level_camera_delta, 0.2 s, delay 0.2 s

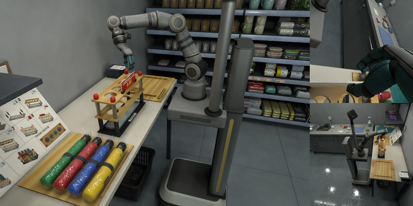R -137 367 989, -2 100 -2, 56 0 -83, 34, tips 13 16 104, 17 63 105, 3 63 105. Base. Camera 1524, -1 51 86, 100 2 0

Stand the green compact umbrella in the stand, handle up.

R497490495501568498499t500500500i500500500m500500500 B500500500
